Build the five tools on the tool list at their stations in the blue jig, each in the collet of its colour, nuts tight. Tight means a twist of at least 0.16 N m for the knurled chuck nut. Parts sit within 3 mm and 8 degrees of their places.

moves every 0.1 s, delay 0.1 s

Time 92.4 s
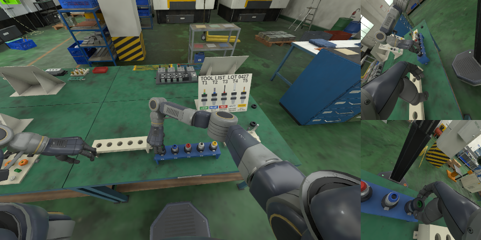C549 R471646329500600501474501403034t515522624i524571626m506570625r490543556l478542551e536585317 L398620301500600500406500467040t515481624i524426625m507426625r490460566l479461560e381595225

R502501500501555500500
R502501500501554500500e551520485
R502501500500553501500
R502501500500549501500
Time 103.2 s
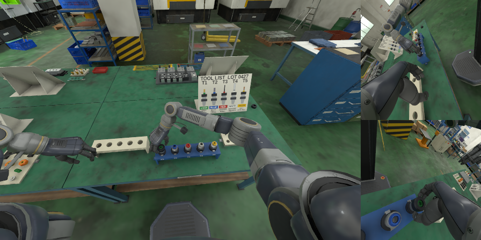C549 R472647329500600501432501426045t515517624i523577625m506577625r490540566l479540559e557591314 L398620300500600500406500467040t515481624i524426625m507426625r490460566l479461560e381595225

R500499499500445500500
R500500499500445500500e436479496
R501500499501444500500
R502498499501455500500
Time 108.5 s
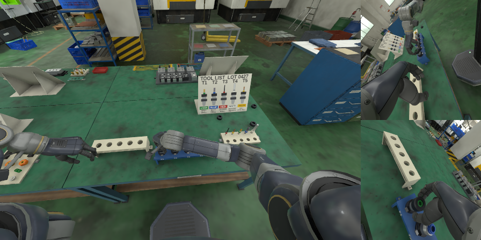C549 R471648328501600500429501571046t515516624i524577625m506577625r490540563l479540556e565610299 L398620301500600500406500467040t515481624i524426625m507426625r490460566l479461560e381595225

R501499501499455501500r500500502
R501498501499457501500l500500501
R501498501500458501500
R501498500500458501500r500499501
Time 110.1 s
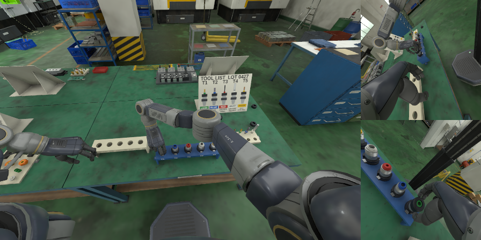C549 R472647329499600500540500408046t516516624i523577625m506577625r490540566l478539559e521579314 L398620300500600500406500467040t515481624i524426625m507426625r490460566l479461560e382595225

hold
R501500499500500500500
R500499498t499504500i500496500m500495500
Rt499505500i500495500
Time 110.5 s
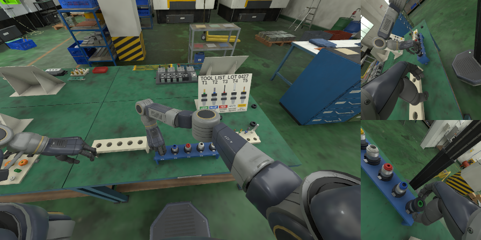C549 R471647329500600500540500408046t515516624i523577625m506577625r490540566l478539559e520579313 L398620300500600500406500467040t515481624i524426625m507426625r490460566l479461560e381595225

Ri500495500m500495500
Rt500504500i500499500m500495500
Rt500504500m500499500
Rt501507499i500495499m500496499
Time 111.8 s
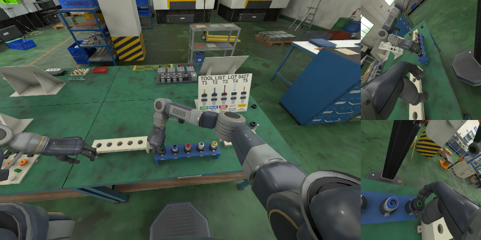C549 R471647328500600501455501411033t513523624i524572625m506571625r491540560l479540554e543586317 L398620300500600500406500467040t515481624i524426625m507426625r490460566l479461560e381595225

R502500499500555501500t505519495i498489498m500489497l500501498e553518486
R502500498500553501500t504517496i498490498m500490497r499501498l500501498
R502500498500548501500t503517496
R502500498500544501500t503518496r499501499l500501499
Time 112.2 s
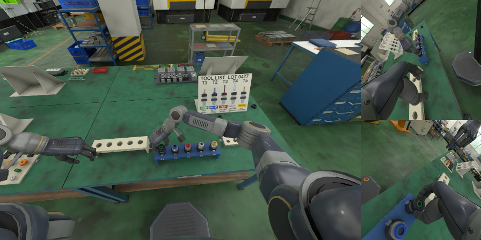C549 R472647329501600500404501473034t514523624i524572625m506571625r490541557l479541552e566593312 L398620300500600500406500467040t515481624i524426625m507426625r490460566l479461560e381595225

R502500498500542500500t504521494i499488497m499488496
R502500497500540500500t504522494r500501499
R501500497500539500500i499487497r500502499
R501500497500542500500t504524493i498487497m500487496
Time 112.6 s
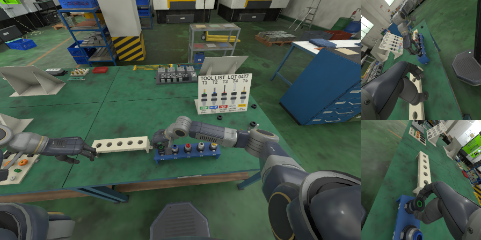C549 R472647328500600499406501535034t514523624i524572625m506571625r490542556l478542551e573598306 L398620300500600500406500467040t515481624i524426625m507426625r490460566l479461560e381595225

R501500498501548499500e477526487
R500500498501552499500
R500500498501554499500t504524493i498486497e455518493
R500500498500556500500
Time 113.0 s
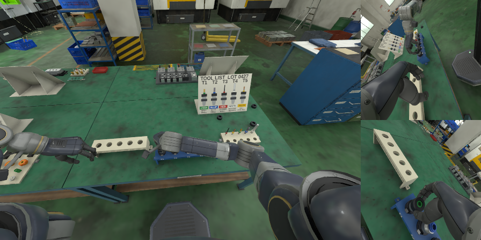C549 R471647328500600499454501589034t514523624i524572625m506571625r490543556l478542551e564609300 L398620300500600500406500467040t515481624i524426625m507426625r490460566l479461560e381595225

R500500499501556500500e444504499
R500500498501547499500
R500500498501525499500t504523493i499488497m500489496
R500500499500507499500
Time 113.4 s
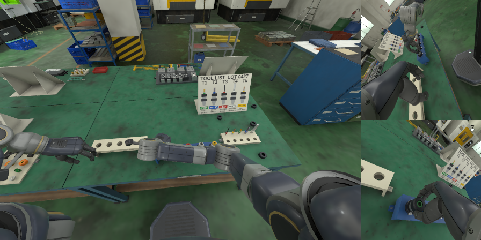C549 R472647328500600500526500597034t514523624i523572625m506570625r490543556l478542551e543612299 L398620301500600500406500467040t515481624i524426625m507426625r490460566l479461560e381595225

Rt504522494
R500499499500500500500
Rt503514497i499493499m500493498
R500500499500499500500t500502500i500499500m500499500
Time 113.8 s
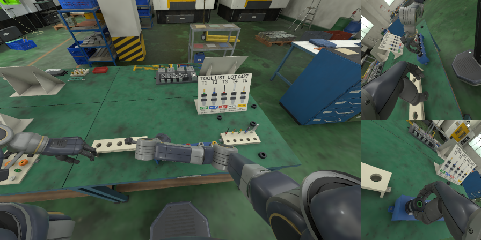C549 R471647328500600499528501596034t514522624i524571625m506570625r490543556l478542551e541612299 L398620301500600500406500467040t515481624i524426625m507426625r490460566l479461560e381595225

R500500499500498500500t500499500i500501500m500501500
R500500498500498500500t500498500i500503500m500503500
R500495498500498500500t500497500i500504500m500504500
R501485499500496500500t501494500i500506500m500506500r500499501l500499501
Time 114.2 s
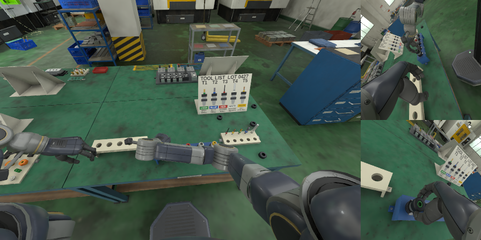C549 R471647328500600499526501597039t514520624i524574626m506573626r490543556l478542551e541612299 L398620301500600500406500467040t515481624i524426625m507426625r490460566l479461560e381595225

R509479500501494500500t501491500i500509500m500510500r500500503l500500503
R528484501501491500500t501493500i500506500m500507500r500499505l500499504e531501501
R547492503500488500500r500497505l501497504e551507493
R558497503499487500500r500498506l501498505e562510481
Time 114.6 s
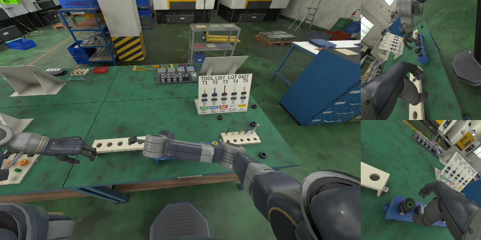C549 R480640329500600501514499599056t515512624i524582626m506582626r490542560l478541554e548611300 L398620301500600500406500467040t515481624i524426625m507426625r490460566l479461560e382595225

R561499502500488500500r500500503l500500503e560513467
R558499502500489500500r500501503l500500503e556510461
R554499503500490499500r500500502e554500464
R555499503500489499500e564478474
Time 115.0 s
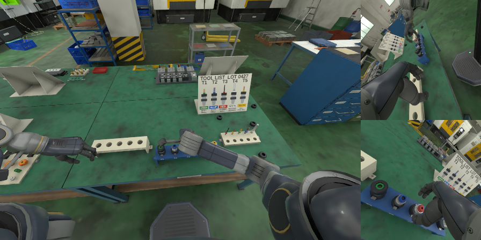C549 R504640330500600500496500600057t515511624i524582626m506582626r490541564l478540558e574616287 L398620301500600500406500467040t515481624i524426625m507426625r490460566l479461560e381595225

R559500503500489500500e569465472
R563500502499489500500e562465460
R563500501499489500500e552465451
R563499501500488500500e543460449
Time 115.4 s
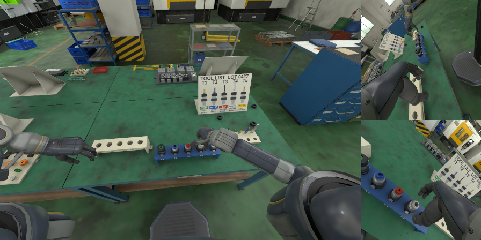C549 R530640331500600500478500597057t515511624i524582626m506582626r490541566l478539559e602604271 L398620301500600500406500467040t515481624i524426625m507426625r490460566l479461560e381595225

R562500501500488500500e536455452
R561504500500488500500
R560509500500488500500
R558514501500488500500
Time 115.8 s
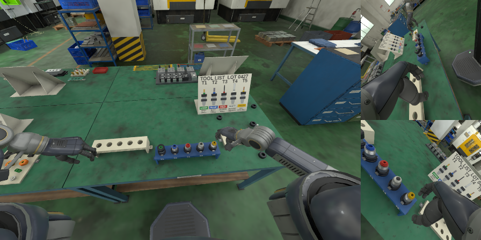C549 R557642332501600500460500592057t515511624i524582626m506582626r490541566l478539559e618585251 L398620301500600500406500467040t515481624i524426625m507426625r490460566l479461560e381595225

R556516501500488501500e507475482
R556517500500489501500e500496484
R555517498500488500500
R555518498500487500500
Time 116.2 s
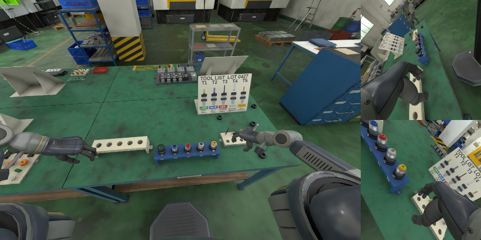C549 R583649332500600500445500583057t515511624i524582626m506582626r490541566l478539559e621575241 L398620301500600500406500467040t515481624i524426625m507426625r490460566l479461560e380595225

R556518498501487500500
R557518498501487500500e496516510
R557518498500487499500e496515519
R553517498500487499500e496513526
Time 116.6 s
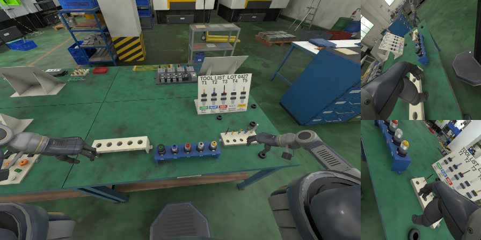C549 R609657331500600500430499571057t515511624i524582626m506582626r490541566l478539559e618583241 L398620301500600500406500467040t515481624i524426625m507426625r490460566l479461560e380595225

R547517497500488499500e498506532
R536514497500490499500
R524512498500493499500
R513508498
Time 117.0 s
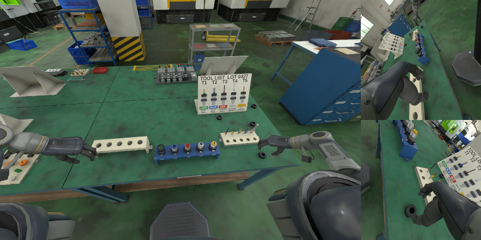C549 R627664330499600500419499558057t515511624i524582626m506582626r490541566l478539559e617587254 L398620301500600500406500467040t515481624i524426625m507426625r490460566l479461560e380595225

R504502499500499499500
R501499499
R500499499
hold
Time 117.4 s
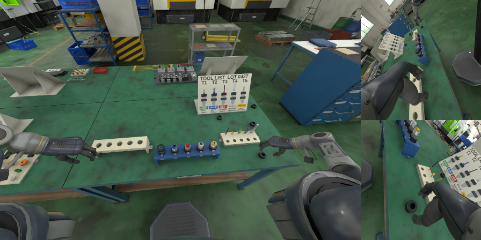C549 R629666330500600501418500557057t515511624i524582626m506582626r490541566l478539559e616588258 L398620301500600500406500467040t515481624i524426625m507426625r490460566l479461560e380595225

hold
hold
R499499500
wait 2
R499504499t500502500i500498500m500498500
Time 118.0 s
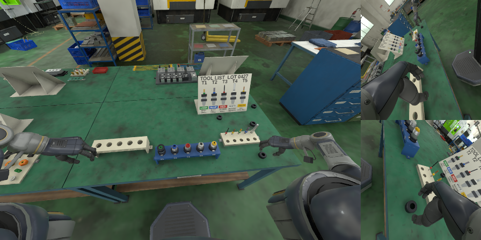C549 R629666331500600500418500557057t515511624i524582626m506582626r490541566l478539559e616588257 L398620301500600500406500467040t515481624i524426625m507426625r490460566l479461560e380595225

R498510499499500501500t500504500
R498518499t501514499i499494500m500493499r500500498l501500499
R499524499500500500500t500504500i500498500m500498500r500499500l501500500
R500520499t500499500
